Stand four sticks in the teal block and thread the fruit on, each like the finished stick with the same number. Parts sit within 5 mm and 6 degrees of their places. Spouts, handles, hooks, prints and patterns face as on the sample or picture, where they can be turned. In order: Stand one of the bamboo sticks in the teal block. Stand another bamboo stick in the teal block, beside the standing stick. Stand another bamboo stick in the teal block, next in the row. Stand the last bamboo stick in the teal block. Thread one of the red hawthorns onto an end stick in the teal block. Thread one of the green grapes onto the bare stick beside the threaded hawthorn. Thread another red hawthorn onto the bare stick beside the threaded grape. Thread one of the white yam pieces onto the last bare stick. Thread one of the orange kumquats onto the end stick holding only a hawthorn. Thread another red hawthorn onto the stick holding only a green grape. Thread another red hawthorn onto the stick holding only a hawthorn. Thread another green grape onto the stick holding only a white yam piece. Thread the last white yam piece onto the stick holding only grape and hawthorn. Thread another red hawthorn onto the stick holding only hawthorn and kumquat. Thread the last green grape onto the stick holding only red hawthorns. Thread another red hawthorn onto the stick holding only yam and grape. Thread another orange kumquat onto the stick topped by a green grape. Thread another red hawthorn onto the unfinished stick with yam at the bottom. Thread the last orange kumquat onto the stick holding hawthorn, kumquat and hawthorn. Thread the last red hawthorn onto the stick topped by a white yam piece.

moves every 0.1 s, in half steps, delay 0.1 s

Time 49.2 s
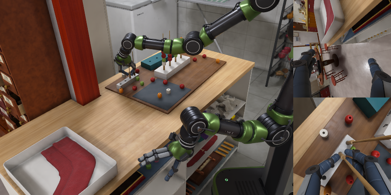C534 R460696611519594528598479503010t500486646i512514646m488512646e551639576 L495690415422560480558580515126t500575645i512426647m488426647e606673444

Rt500505500i500496500m500495500
Rt500503500i500495500m500495500
Rt500502499i500499499m500499499
Rt500505497i500497498m500498498
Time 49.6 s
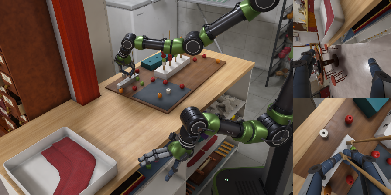C534 R460696611519594528598479503002t500490646i512511647m488508647e551639576 L495690415422560480558580515126t500575645i512426647m488426647e606673444

hold
R503488500t500506498i500496499m500497499
R503472500
R504450499
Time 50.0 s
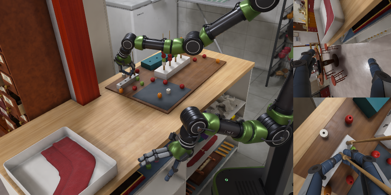C534 R460696611519594528598479503000t500491645i512511646m488507646e551639576 L495690415422560480558580515126t500575645i512426647m488426647e607673444

R510434496m500497499
R524420490499500501500
R546410481
R568404479
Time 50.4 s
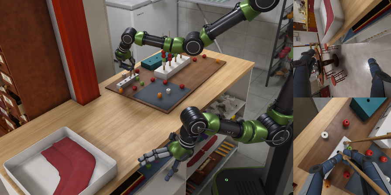C534 R462685611519594527598480503000t500492645i512511647m488507646e553642576 L495690415422560480558580515126t500575645i512426647m488426647e607673444

R585402488499500499500
R589406512
R585416547497500497500
R577436581
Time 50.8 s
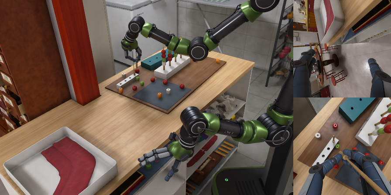C534 R473671609518595527598480503000t500492645i512511647m488506646e558647575 L495690415422560480558580515126t500575645i512426647m488426647e607673444

R565458608
R557484622
R547508630497500500500
R543528628
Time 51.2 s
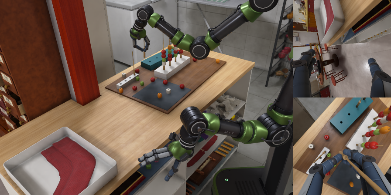C534 R484663624519595526598480503000t500492645i512511647m488506646e562648583 L495690415422560480558580515126t500575645i512426647m488426647e606673444

R541542627
R545552623
R552558618500500500500
R556562611
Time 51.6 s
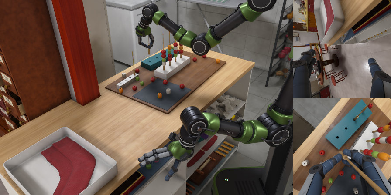C534 R492670648519595525598480504000t500492645i512511647m488506646e567648595 L495690415422560480558580515126t500575645i512426647m488426647e606673444

R558562601499500501500
R552556587
R542548566
R529534542500500500500
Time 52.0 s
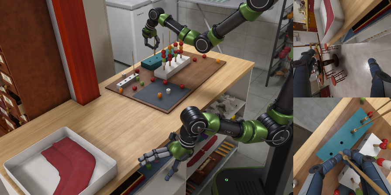C534 R500679664519595524598480504000t500492645i512511647m488506646e572648600 L495690416422560480558580515126t500575645i512426647m488426647e606673444

R514520520
hold
hold
hold
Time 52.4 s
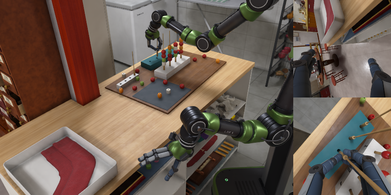C534 R503684669519595523598480504000t500492645i512511647m488506646e574648602 L495690415422560480558580515126t500575645i512426647m488426647e606673444

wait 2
R497500500503500497500
R493504504504500493500
R492508503504500493500
R496510501
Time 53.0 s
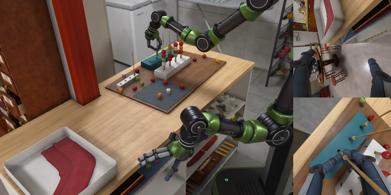C534 R503685670521595525597477503000t500492645i512511647m488506646e572647602 L495690416422560480558580515126t500575645i512426647m488426647e606673444

R500512500
R501512499
R503512497
R503514497
